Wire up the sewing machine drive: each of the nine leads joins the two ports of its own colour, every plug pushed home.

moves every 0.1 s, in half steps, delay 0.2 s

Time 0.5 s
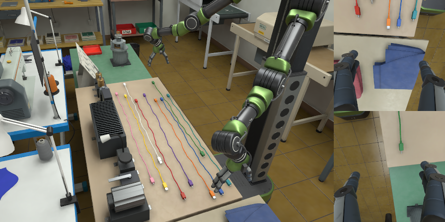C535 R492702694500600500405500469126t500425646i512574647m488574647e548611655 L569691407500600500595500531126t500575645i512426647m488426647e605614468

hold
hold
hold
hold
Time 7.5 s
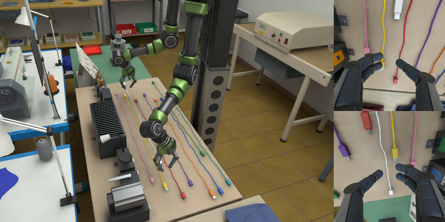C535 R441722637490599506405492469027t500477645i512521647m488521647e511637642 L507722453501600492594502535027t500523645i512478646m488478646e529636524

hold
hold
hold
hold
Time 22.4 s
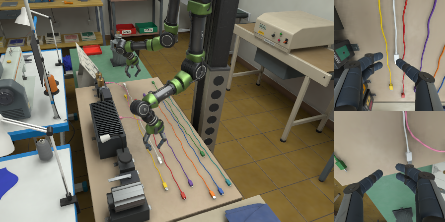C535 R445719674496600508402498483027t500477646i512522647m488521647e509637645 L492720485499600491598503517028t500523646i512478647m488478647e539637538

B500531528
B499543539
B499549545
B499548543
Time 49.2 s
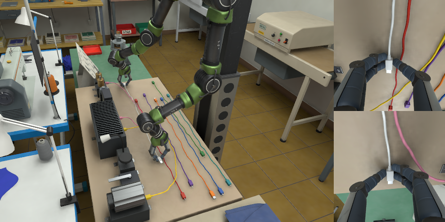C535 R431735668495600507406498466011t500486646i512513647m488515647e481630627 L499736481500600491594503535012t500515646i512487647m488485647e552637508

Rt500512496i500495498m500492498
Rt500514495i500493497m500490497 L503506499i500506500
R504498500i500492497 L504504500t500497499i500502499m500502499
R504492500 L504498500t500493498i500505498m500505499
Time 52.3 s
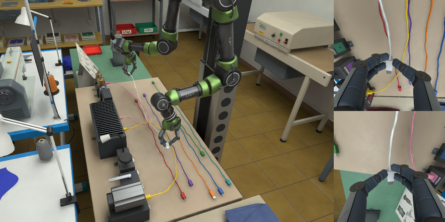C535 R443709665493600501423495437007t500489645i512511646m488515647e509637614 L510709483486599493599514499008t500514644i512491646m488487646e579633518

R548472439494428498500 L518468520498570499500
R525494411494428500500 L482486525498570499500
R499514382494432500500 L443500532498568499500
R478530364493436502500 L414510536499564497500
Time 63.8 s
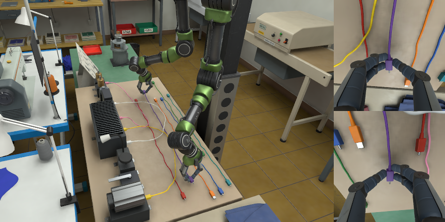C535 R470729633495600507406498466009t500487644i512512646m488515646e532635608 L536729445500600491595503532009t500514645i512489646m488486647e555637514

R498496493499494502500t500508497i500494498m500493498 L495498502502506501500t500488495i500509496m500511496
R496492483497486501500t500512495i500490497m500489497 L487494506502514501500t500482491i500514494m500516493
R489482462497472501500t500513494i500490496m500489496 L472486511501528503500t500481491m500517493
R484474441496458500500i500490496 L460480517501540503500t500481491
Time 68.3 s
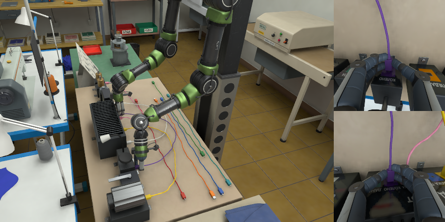C535 R437724559505599488542487410007t500489643i512512646m488515647e503636602 L475728459491599510525512404008t500512644i512489646m488486647e546637505

R473498488 L473500492
R486498493 L486500497
R499498497 L499500502
R508498501 L509500505
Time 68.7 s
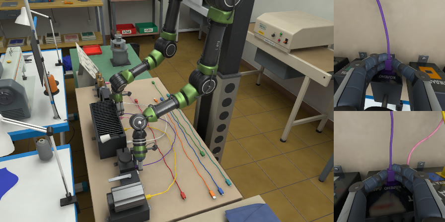C535 R437724559506599488542487410007t500490643i512513647m488516647e501636600 L474728458491599511525512404008t500512644i512489646m488486647e544637504

R509498503 L509500505499500502500
hold
L505500504
L505500504
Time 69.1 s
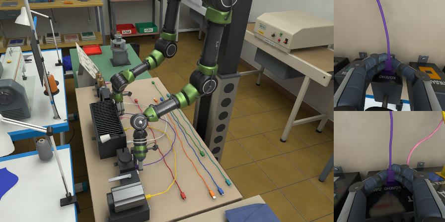C535 R437724559505599487542487410007t500489643i512512646m488516647e504636603 L475728459490599510525512404008t500512644i512489646m488486647e547637505

Rt500514494i500486494m500485494
Rt500512495i500489495m500487495
R504500501t500513495i500488495m500486495 Li500514494
R503500499t500508496i500492496m500490496 L503498503t500488495i500509496m500512495
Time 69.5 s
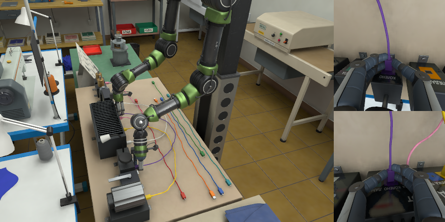C535 R438724559504599487542487410007t500489643i512512646m488515647e505637603 L475728459490599510525512404008t500512644i512489646m488486647e548637505

R503498499t500499500i500500499m500497499 L501498503t500499499i500500499m500503498
R501494498t500493502i500506500m500503500 L501494503t500506502i500493501m500496500
R502490501t500492502i500507501 L501490503t500507502i500493501m500496500
R506480502t500493502i500507501m500503500 L505480504t500507502i500493501m500496500
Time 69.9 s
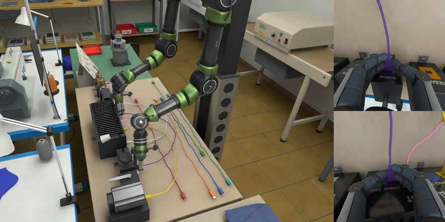C535 R438724559504599487542487410010t500487644i512513646m488516647e505636603 L475728459490599510525512404010t500514644i512488646m488485647e548637506

R511470506500502500500t500497500i500503500 L511470504500498500500t500504500i500497500
R521462518500510500500 L528460500500488500500t500501500m500499500
R528460534501524503500t500497500i500503500m500503500 L544456491498476499500t500503500i500497500m500497500
R531470554501540503500t500497500 L558464477499458497500
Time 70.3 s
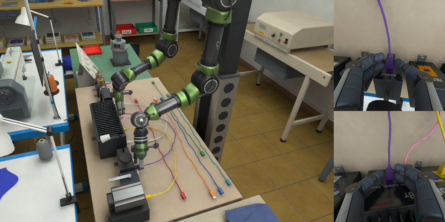C535 R439721559504599487541487410022t500480646i512519647m488519647e506637604 L476725459490599510525512404023t500521646i512481647m488481647e549637506

R530482569503556503500i500502500 L568478466497444497500t500502500
R529494577504564501500 L571488458497434497500
R526498578506568502500 L574496455498430495500
R528502581506570502500 L573496452498428495500
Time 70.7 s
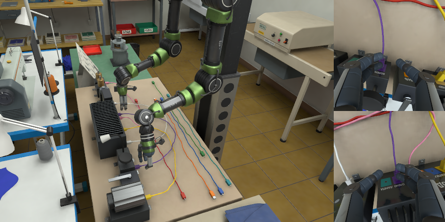C535 R443716567500599488521488403027t500477646i512522647m488521647e511637609 L484720455489599507546511412027t500523646i512478647m488479647e553637508

R528502581505572504500 L576496451498428495500
R529502583503572503500 L576496451498428495500
R529502583503572503500 L576496451498428495500
R529502583504570501500 L575496453496428494500
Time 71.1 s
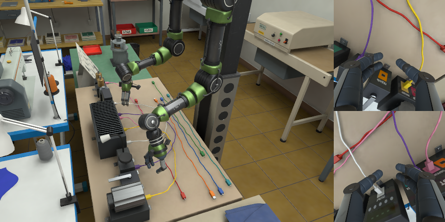C535 R447717580494599491484490402027t500477645i512522647m488521647e516637613 L495719448489599502576509436028t500523646i512478647m488478647e554637509

R528502581504570501500 L575496453496428494500
R526502580504570501500 L573496452496428494500
R528502581504572500500 L574496451498428495500
R528506581504572500500 L574502451498428495500
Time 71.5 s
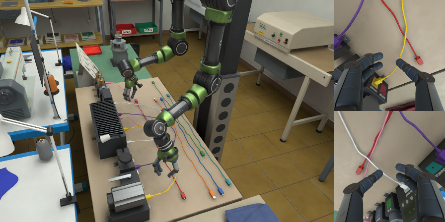C535 R451717593491599495448491415027t500477645i512522647m488521647e522637615 L507719440492600497595506470028t500523646i512478647m488478647e552637508

R528516579504572500500 L575510453498430495500
R525534576505566498500 L570528456498434495500
R522550566506560496500 L563544462497440497500
R515552551507546494500 L547548471497454497500
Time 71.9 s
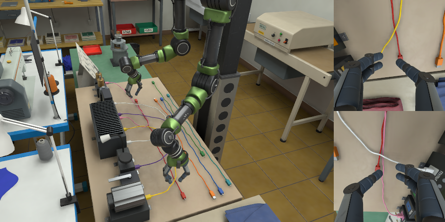C535 R455718605490599501420492441027t500477645i512522647m488521647e526637615 L518719432496600493600504508028t500523646i512478647m488478647e549637504

R511546534506532496500 L533544480499468497500
R508530520503518497500 L519528490
hold
hold
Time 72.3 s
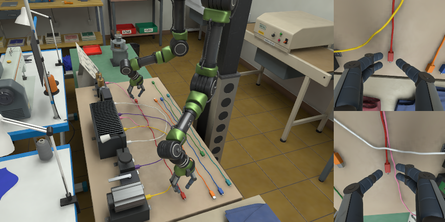C535 R457726613493600506407496462027t500477645i512522647m488521647e524637612 L526727427500600492595503532028t500523646i512478647m488478647e546637497

hold
hold
hold
R500506500 L499506502
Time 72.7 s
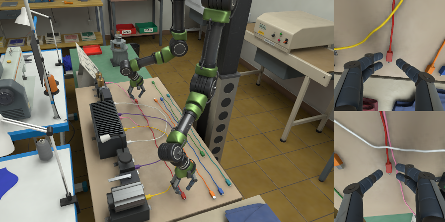C535 R457727614494600506407497465027t500477645i512522647m488521647e523637612 L526728427501600492594502534028t500523646i512478647m488478647e546636496

R500516500501500498500 L499516502
R502532501 L499532504497500501500
R501544503t500504500i500496500m500495500 L501542503t500495500i500504500m500505500
R501542503t500505500i500495500 L501540503t500494500i500505500
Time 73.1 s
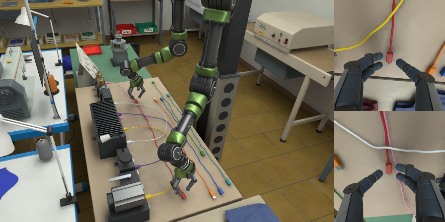C535 R457729614495600507407497465027t500477645i512522647m488521647e522637612 L526729427501600492594502534028t500523646i512478647m488478647e545636495

R501532503t500505500m500494500 L501532503t500494500i500505500m500506500
R502520501t500505500i500495500m500494500 L501520503t500494500i500505500m500506500
R502512501t500505500i500495500m500494500 Lt500494500i500505500m500506500
Rt500505500m500494500 L500506500t500494500i500505500m500506500
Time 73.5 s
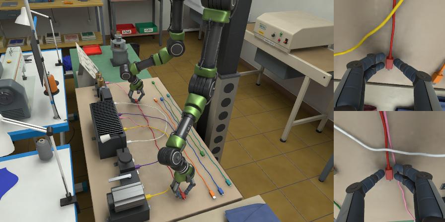C535 R457735614495600507407498465017t500482645i512517646m488516647e519637612 L526735427500600491594503534017t500517646i512483647m488484647e544636493

Rt500503499i500499500m500497499 Lt500500499i500505500m500501500
Rt500507497i500495499m500493497 Li500506500m500500499
Rt500511495i500492498m500490496 Lt500495498i500502499m500506498
Rt500511495i500491498m500489496 Lt500489497i500503498m500508497
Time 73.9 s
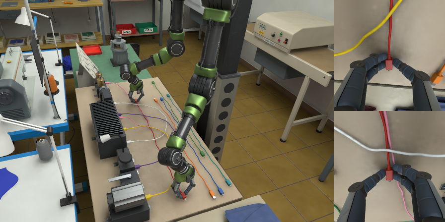C535 R457735614494600506407497465013t500485646i512516646m488514647e518637612 L526736427500600491594503534012t500515646i512488647m488486648e544636492

Rt500510496 Lt500485495i500505497m500510496
R507502503 L501502503t500487496
R507498503 L501496503i500508497m500511496
R507486503 L501486503
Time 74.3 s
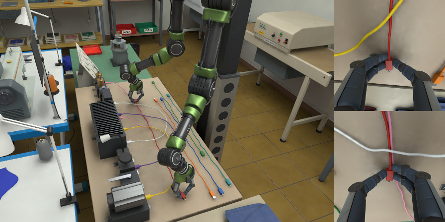C535 R456735614494600506407497465009t500487644i512513645m488514647e518637612 L526736427500600491594503534009t500513645i512488646m488486647e544636492

R506476502 L501474503
R502466501 L502464501
R502464501 L504462501
R502472501 L504470501
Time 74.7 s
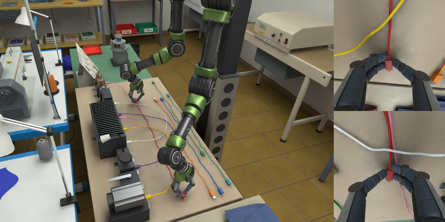C535 R457733614495600507406498465008t500487644i512512645m488514647e520637612 L526734427500600491594503534009t500513645i512488646m488486647e544636493

L502482501
hold
hold
Rt500506498i500497499m500492497
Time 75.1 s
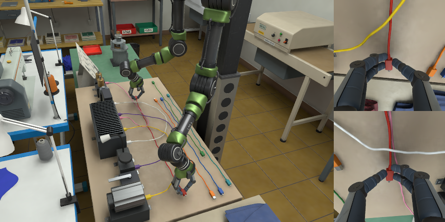C535 R457729614495600507407498465008t500487644i512512645m488514647e522637612 L526729427500600491594503534009t500513645i512488646m488486647e546636496

hold
R502498501t500508498i500496499m500491497 L502498501500502500500t500486494i500510496m500513495
R503496491499494502500t500513495i500492497m500487495 L500496500500506500500t500480490i500515494m500518492
R505490474497486501500t500514494m500486495 L495494496502514501500t500479490m500519492
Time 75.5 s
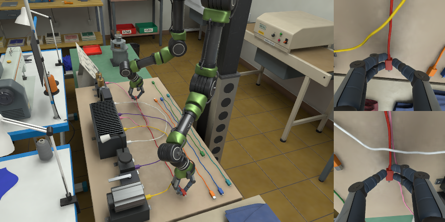C535 R457729614495600507407498465009t500487645i512512646m488514647e522637612 L526729427500600491594503534009t500513645i512488646m488486647e546636496

R509482441495472502500i500491496m500486494 L488488491501528503500t500479490
R512472411492458504500 L484480486503542503500i500515493
R517464380492444505500 L479474482503556503500
R519456358492432505500 L474468478505566504500
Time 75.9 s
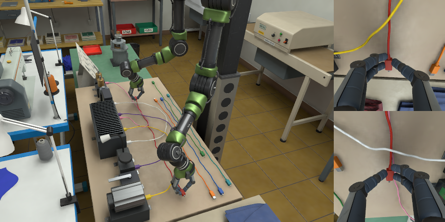C535 R458727608493600505410496457008t500488644i512512645m488514647e523637613 L525728426499600491597503525008t500512645i512488646m488486647e545636496

R521456346492426505500t500515493i500490496m500484493 L471468474505572504500
R521460339490424503500t500517492i500489496m500482493 L469470474502574505500
R522468337490424503500t500519491i500487495m500481492 L469476474502576505500
R523476336493424502500 L471482474502576505500
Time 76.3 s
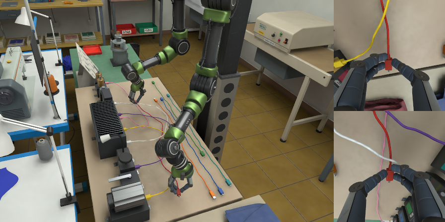C535 R460721587490599499431492428007t500488644i512511645m488514647e524637617 L521724423494600495599505491008t500512645i512488646m488486647e546637497

R523484336493424502500 L472488472504576506500
R521492335496424500500 L470494472504576506500
R521496335496424500500 L470496472504576506500
R521498335496424500500 L469498474502576505500
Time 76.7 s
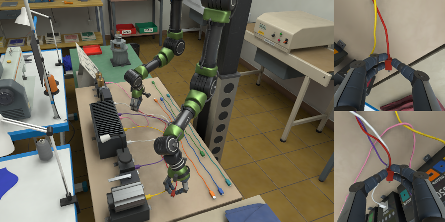C535 R463718561491599492465489407007t500488644i512511645m488514647e517637614 L516721419491600501587509452008t500512645i512488646m488486647e546637498

R520500337496424500500 L469500474502576505500
R521502339496426499500 L471502474502576505500
R520508349496430499500 L473508475503570503500
R518514366496438499500 L476516478503562503500
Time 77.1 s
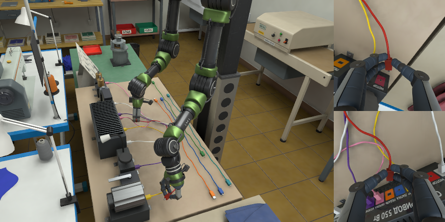C535 R466718535495599487506487401007t500488644i512511645m488514647e509637601 L510721414489599508560512421008t500512645i512488646m488486647e545636496

R514520400496452499500 L480520484501548503500
R510522433496468499500 L488522491501532503500
R504516465 L493514495499518502500
R503508486498492499500 L498506499499508502500
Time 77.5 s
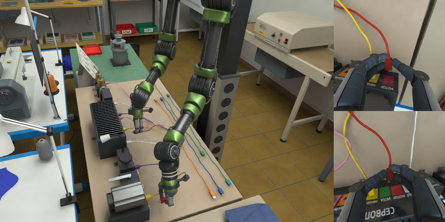C535 R469720514500599485537486408007t500488644i512511645m488514647e504632584 L507724411491599513532515406008t500512645i512488646m488486647e544636492

hold
hold
hold
hold
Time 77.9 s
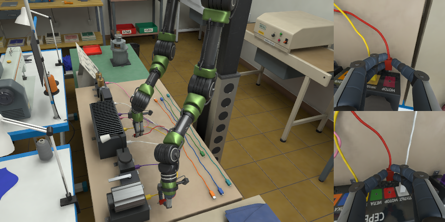C535 R469722511502599485541485410007t500488644i512511645m488514647e503631579 L506726410491599513526515405008t500512645i512488646m488486647e543636491

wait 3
R500498504 L500496504
hold
hold
L501498503
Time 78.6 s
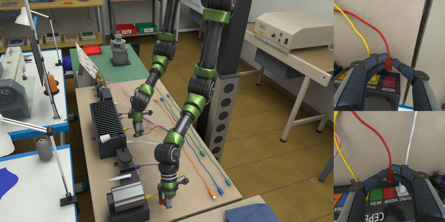C535 R469722511502599484541485410007t500488644i512511645m488514647e503631579 L506726410491599513527515405008t500512645i512488646m488486647e543636491

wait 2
R496500499 L497500501498502499500
R489500496501498503500 L490502498496502499500
R474504490505496504500 L476504491492504499500
R464506489507492505500 L464508487490504498500
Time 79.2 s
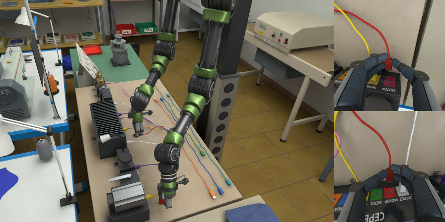C535 R469722511502599484541485410007t500488644i512511645m488514647e503631579 L506726410491599513526515405008t500512645i512488646m488486647e543636491

R460506487507492505500 L461508485490504498500
R464504489507494505500 L464506487492502499500
R471502491 L474502490494502500500
R479500494 L481500493
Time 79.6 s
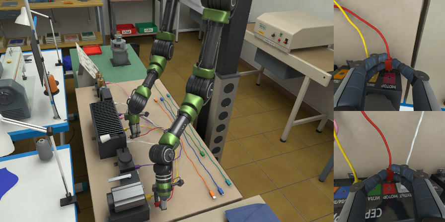C535 R463723509500599488545489411007t500488644i512511645m488514647e500628574 L501727408493599508525510404008t500512645i512488646m488486647e541635489

R484500496 L484496496
R486498497 L486496497
R486498497 L486498497
R484498496 L482498496
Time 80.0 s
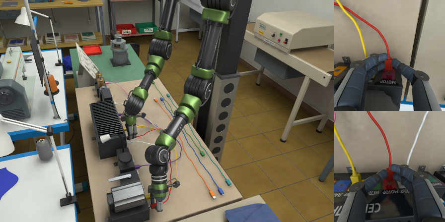C535 R459723507499599489546491412007t500488644i512511645m488514647e497625569 L497727406492600506524508403008t500512645i512488646m488486647e539634487

R475498493 L477498494
R466498489 L467496490
R460498487 L460496487
R457498484 L459498485
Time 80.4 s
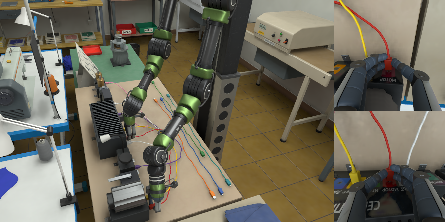C535 R458724507500599490546491412007t500488644i512511645m488514647e496624567 L495728406493600507524508403008t500512645i512488646m488486647e537634485

R461498485 L459498485
hold
R473500488 L476498491
R488500493 L491498497
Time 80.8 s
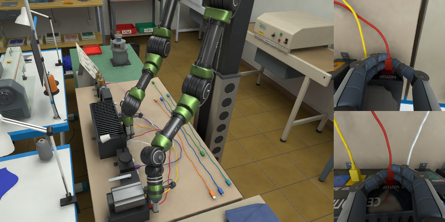C535 R456723507501600491547492412007t500489644i512511645m488514648e493621563 L494727405494600507524508403008t500512645i512488646m488486647e535632482

R499500497 L502498501
R507500503 L511498506
R509500503 L511498506
hold
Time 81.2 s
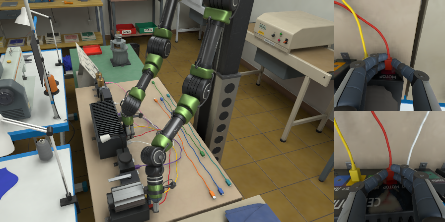C535 R456723507500600490546491412007t500489644i512511645m488514648e493622564 L494727405493600507524508403008t500512645i512488646m488486647e535632483

hold
hold
hold
R502498501 L500498504t500480490
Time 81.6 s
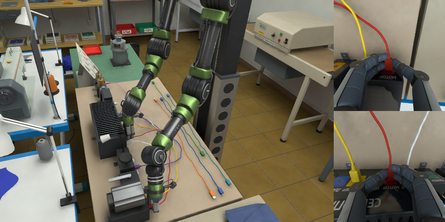C535 R457723507499599489546491412006t500489644i512511645m488514648e495624567 L494727405493600506524508403008t500512645i512488646m488486647e537633485

R500496500t500512495i500492497m500486494 L498496506t500486493i500510496m500514494
R500492500t500501499i500501500m500496497 L498492506t500498498i500501499m500504497
R500486500t500493501i500507501m500503499 L500488504t500507500i500494500m500496499
R506476502t500492501i500508501m500504499 L506478507t500507501i500493501m500495500
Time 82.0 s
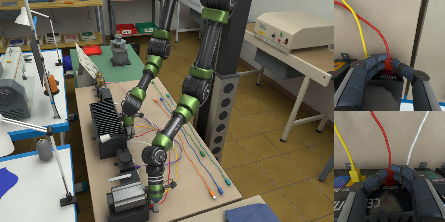C535 R457723507499599490546491412007t500488644i512511645m488514648e495624567 L494727405493600506524508403008t500512645i512488646m488486647e537633485

R511468511497502501500t500493501i500508501m500505499 L514466507500498500500t500507501i500493501m500495500
R524464534497510501500t500497501i500504501m500503500 L531460514500488500500t500503501i500497501m500498500
R534464564497522501500t500496500i500504500m500504500 L550458521500476500500t500504500i500496500m500496500
R543474603499538502500 L568470530498458499500m500497500
